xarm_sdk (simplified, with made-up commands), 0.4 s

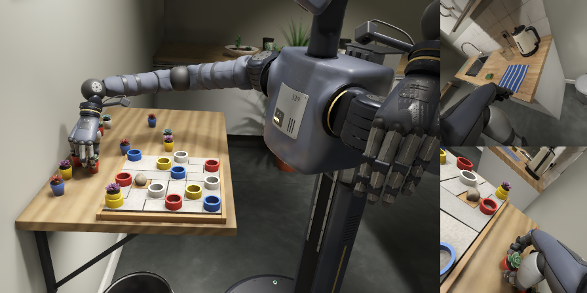R 599 -292 899, 0 0 -100, 39 92 0, 29, tips 15 22 125, 24 65 126, 6 67 126, -10 40 64, -21 39 58. L 230 399 1191, 0 0 -100, -87 -50 0, 96, tips 15 12 123, 21 -106 124, 4 -106 125, -13 -107 122, -28 -104 102. Camera 591 691 1410, -35 -83 -43, -93 36 6
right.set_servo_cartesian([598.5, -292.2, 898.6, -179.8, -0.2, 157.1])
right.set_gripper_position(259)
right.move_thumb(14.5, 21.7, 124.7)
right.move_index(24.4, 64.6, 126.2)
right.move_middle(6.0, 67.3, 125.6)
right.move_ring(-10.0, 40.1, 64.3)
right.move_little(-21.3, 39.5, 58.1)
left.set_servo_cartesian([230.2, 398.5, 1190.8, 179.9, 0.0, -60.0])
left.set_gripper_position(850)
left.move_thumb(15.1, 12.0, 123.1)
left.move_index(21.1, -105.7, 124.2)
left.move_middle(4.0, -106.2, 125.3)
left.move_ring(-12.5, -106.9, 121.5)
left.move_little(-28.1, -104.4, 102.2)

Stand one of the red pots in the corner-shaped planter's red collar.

right.set_servo_cartesian([589.7, -275.9, 952.8, -179.9, -0.2, 157.1])
right.set_gripper_position(126)
right.move_thumb(15.7, 31.0, 122.6)
right.move_index(23.5, 58.9, 124.6)
right.move_middle(6.0, 65.2, 124.8)
right.move_ring(-10.0, 40.1, 61.3)
right.move_little(-20.4, 40.5, 54.7)
left.set_servo_cartesian([230.1, 398.7, 1190.8, 179.9, -0.1, -60.1])
